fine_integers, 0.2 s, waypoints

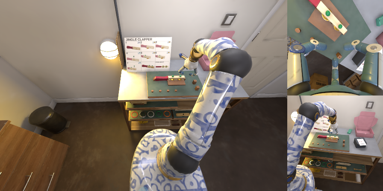R 616 -205 173, 24 -8 -97, 19 -97 13, 45, tips 0 -31 132, 27 15 133, -26 15 133. Base. Camera 13 147 725, 59 -3 -81, -5 -100 0
61557,-20542,17302,29996,3072,3589,4530,0,-3081,13249,2666,1530,13261,-2628,1531,13273,0,0,0

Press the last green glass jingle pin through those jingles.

done
